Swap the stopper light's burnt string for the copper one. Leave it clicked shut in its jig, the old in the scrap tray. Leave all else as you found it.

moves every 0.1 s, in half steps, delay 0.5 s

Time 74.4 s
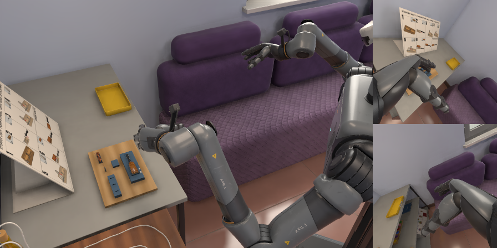C538 R558652543417555495501511599096t517487622i529606623m506607625r482607621e670671542 L479651439524544587596477486096t517513622i529394624m506393625r482393621e546694367

B500500485
B500500486
B500500487
B500500488
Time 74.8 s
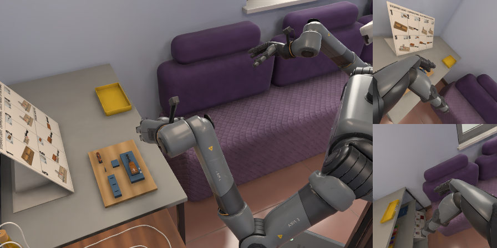C538 R565652547416555499506511599096t517487622i529606623m506607625r482607621e676671540 L480651448528544585595477481096t517513622i529394623m506393625r482393621e543694372

B500500489
B500500490
B500500492
B500500493
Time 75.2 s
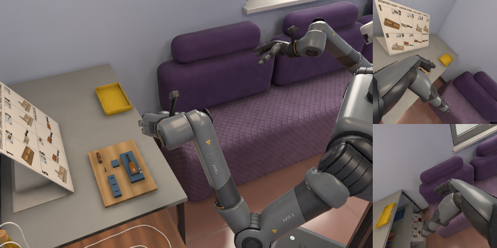C538 R570652550416555503511511599096t517487622i529606623m506607625r482607621e681671539 L481651454532544584594477477096t517513622i529394623m506393625r482393621e540694376

B500500495
B500500496
hold
hold
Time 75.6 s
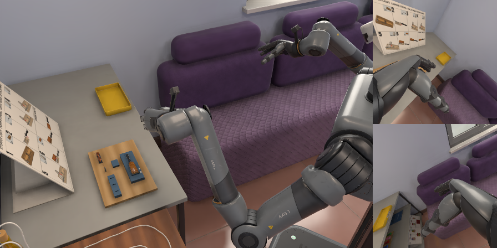C538 R575652552417555506514511598096t517487622i529606623m506607625r482607621e685671537 L482651460535544583593477473096t517513622i529394623m506393625r482393621e539694380

hold
hold
hold
hold
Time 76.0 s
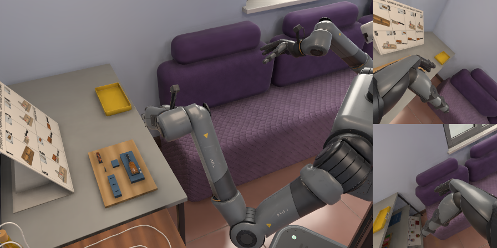C538 R576652553417555507515511598096t517487622i529606623m506607625r482607621e687671536 L482651462536544582593477472096t517513622i529394623m506393625r482393621e538694381

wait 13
B506500500
B519500500
B535500500
B547500499
B555500499
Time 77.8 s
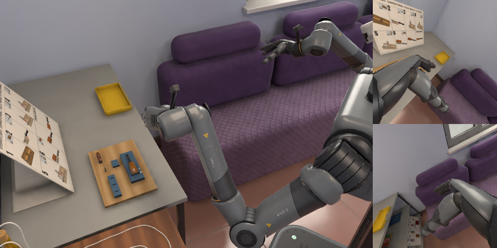C538 R576652553417555507515511598096t517487622i529606623m506607625r482607621e687671536 L482651461536544582593477472096t517513622i529394623m506393625r482393621e538694381

B557500499
B554500500
B545500500
B532500500
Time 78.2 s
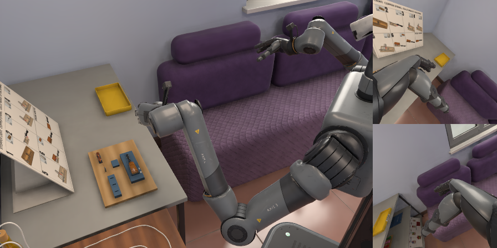C538 R565652559417555507515511598096t517487622i529606623m506607625r482607621e676671543 L472650468535544582593477472096t517513622i529394623m506393625r482393621e527694388

B516500500
B504500503
B500500512
B499500525
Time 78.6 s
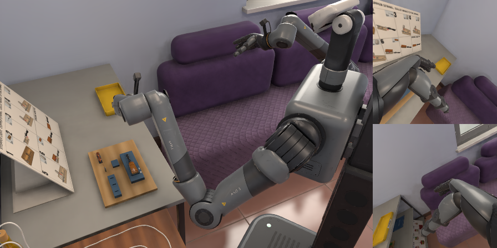C538 R545653572417555507515511598096t517487622i529606623m506607625r482607621e657671555 L452651481536544582593476472096t517513622i529394623m506393625r482393621e508694400

R494502500 L496504499 B500500538
B500500548
L499498496 B500500557
L501498496 B500500565
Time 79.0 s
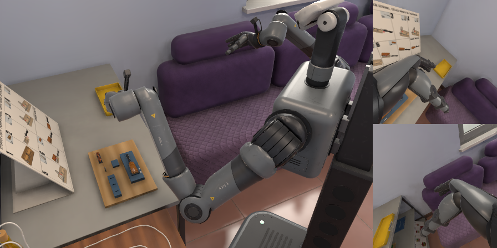C538 R542652573417555506514511598096t517487622i529606623m506607625r482607621e652671557 L449650481535544583593477473096t517513622i529394623m506393625r482393621e505694401

B500500571
R498500499 B500500575
B500500578
B500500580
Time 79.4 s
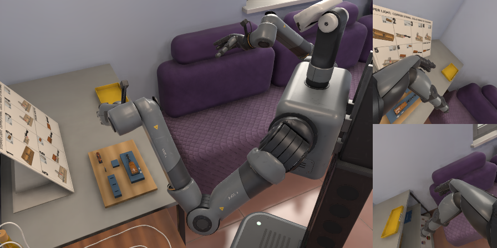C538 R524652564417555495501511599096t517487622i529606623m506607625r482607621e636670563 L445651460524544587596476486096t517513622i529394623m506393625r482393621e512694389

B500500580
B500500578
B500500574
B500500568
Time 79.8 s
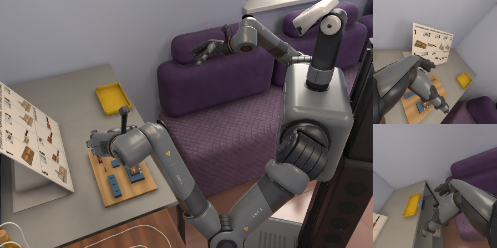C538 R503652547419555479482511598096t517487622i529606623m506607625r482607621e617670568 L445651430507544589597477504096t517513622i529394623m506393625r482393621e522694375

B500500560
B500500551
R501500502 B500500541
B500500530
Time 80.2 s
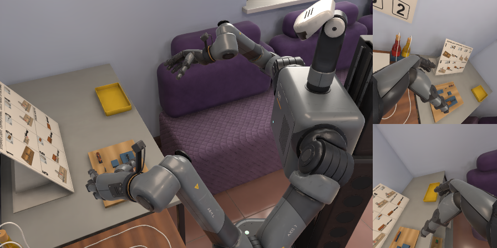C538 R482652522426555461460511591096t517487622i529606623m506607625r482607621e588670568 L452651394486544589594477526096t517513622i529394623m506393625r482393621e540694359

R501500504 L499500504 B500500519
hold
hold
R501500502 L499498502
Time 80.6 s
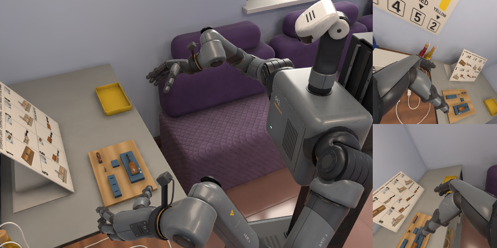C538 R470652498434555448444511582096t517487622i529606623m506607625r482607621e562670562 L464651368470544585587477543096t517513622i529394623m506393625r482393621e560694348

hold
hold
hold
hold
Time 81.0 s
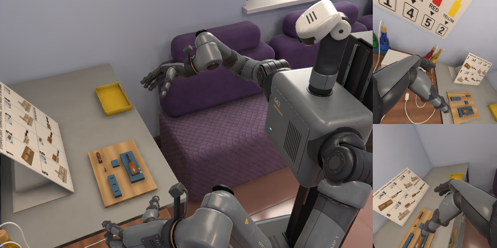C538 R468652494436555446441511580096t517487622i529606623m506607625r482607621e558670561 L467651364467544583586477546096t517513622i529394623m506393625r482393621e563694346

Lr501508501
Lr503537497
Lr505562472
Lr504555453
Lr501528452
hold
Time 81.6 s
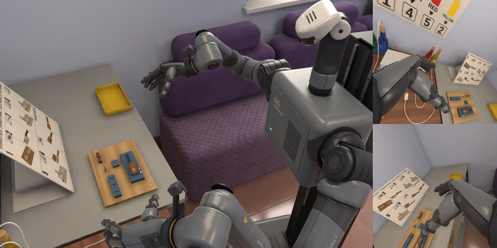C538 R469652495436555446441511580096t517487622i529606623m506607625r482607621e559671561 L467651364467544584586477546096t517513622i529394623m506393625r482393621e563694346

hold
Lr500500496
Rt505503501i500503499
Rt534523502i501509496m500508499r500503499
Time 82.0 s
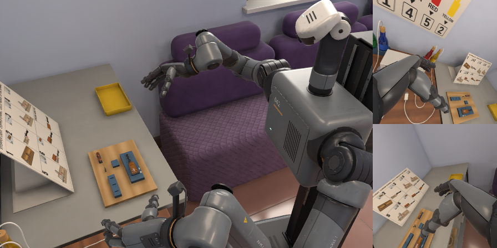C538 R469652495436555446441511580096t517487622i529606623m506607625r482607621e559671561 L467651364467544584586477546096t517513622i529394623m506393625r487459586e563694346

Rt557553490i503524486m500520496r499512495
Rt553580470i504531477m500537484r498524488
Rt517589454i503529476m500535480r497527484
Rt487567461i502515485m500519487r497524482
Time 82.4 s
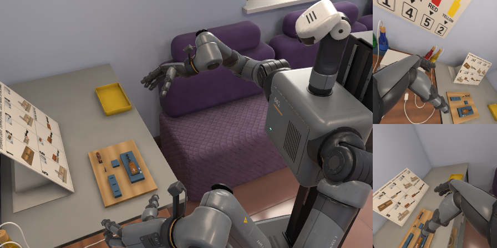C538 R469652495436555446441511580096t518488622i529607623m506607625r482607621e559671561 L467651364467544584586477546096t517513622i529394623m506393625r487460567e563694346

Rm500510491
Rt487510496i500498501m500503497
Rt495494506i498479517m500481513r501493506
Rt493480513i494449527m500432520r505451522
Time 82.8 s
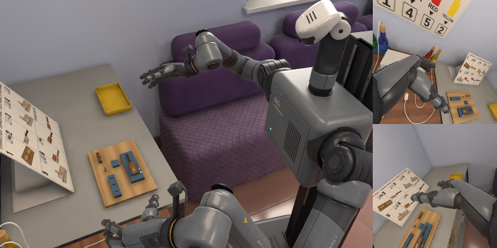C538 R469652495436555446441511580068t581550605i532632608m506637616r480625613e559671561 L467651364467544584586477546096t517513622i529394623m506393625r487460567e563694346

Rt483467512i493427520m500401488r508410502
Rt470458503i493432505m500419459r507412464
Rt469462494m500461457r504448452
Rt480476495i498481496
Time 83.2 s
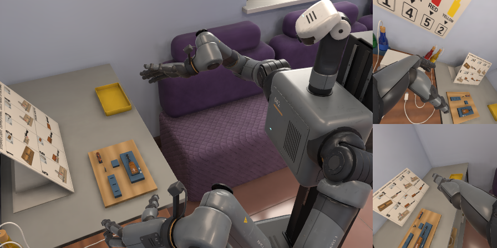C538 R469652495436555446441511580028t562600576i533637603m506651604r478643599e559671561 L467651364467544584586477546096t517513622i529394623m506393625r487460567e563694346

Rt489489494m500498493
Rt492498496m500500495r500499494
Rt498499498m500500496r500500495
R501500496498498501500t499500498i500498499
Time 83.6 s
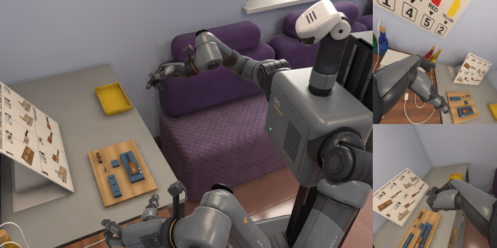C538 R469652495436555446441511580000t539562588i524558627m506547590r487545590e559671561 L467651364467544584586477546096t517513622i529394623m506393625r487460567e563694346

R500500487496494499500
R500502479493488498500e500498500
R500502471491484498500t499500498i500499500e501498502
R502500464487480498500t499500499i500498500
